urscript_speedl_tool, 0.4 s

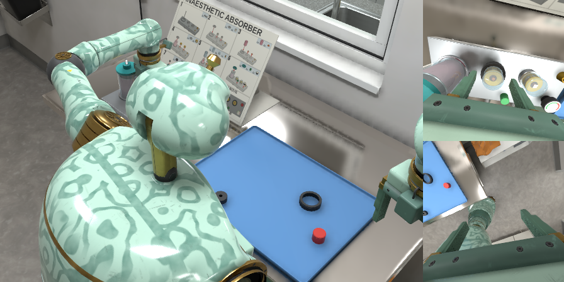R 310 632 491, 0 100 0, 55 0 -84, 110. L -183 903 1264, 0 100 0, 67 0 -75, 69. Base. Camera 993, 0 66 75, 100 0 0

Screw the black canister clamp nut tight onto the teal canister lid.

speedl(in_tool([0.000, 0.000, 0.000, 0.00, 0.00, 0.00]), a=5) # right
rq_move(0) # right
speedl(in_tool([-0.031, 0.145, -0.091, 0.00, 0.00, -0.18]), a=5) # left
rq_move(130) # left
set_base([0.000, 0.000, 0.000])
